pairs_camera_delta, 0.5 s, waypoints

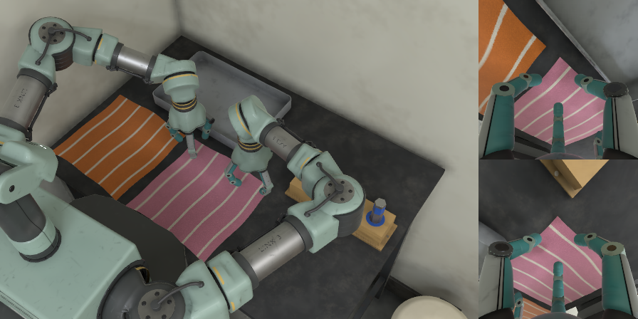R 35 50 1324, 5 58 81, -39 76 -52, 59, tips 0 -39 147, 32 19 146, -32 18 146. L -122 -46 1402, 5 58 81, 81 -50 31, 60, tips 0 38 147, 33 -19 147, -33 -19 147. Base. Camera 1153, -5 -58 -81

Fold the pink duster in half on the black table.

R: position x=+1 y=+4 z=+7 rotation rx=+0.1 ry=+0.2 rz=+0.4 grip=+1 thumb thumb_x=+0 thumb_y=+1 thumb_z=+0 index index_x=+1 index_y=+1 index_z=+0 middle middle_x=-1 middle_y=+0 middle_z=+0 | L: position x=+2 y=+4 z=+8 rotation rx=+0.1 ry=+0.1 rz=-0.1 grip=+1 thumb thumb_x=+0 thumb_y=+0 thumb_z=+0 index index_x=+0 index_y=+0 index_z=+0 middle middle_x=+0 middle_y=+0 middle_z=+0 | base forward=+0 left=+0 turn_left=+0.0
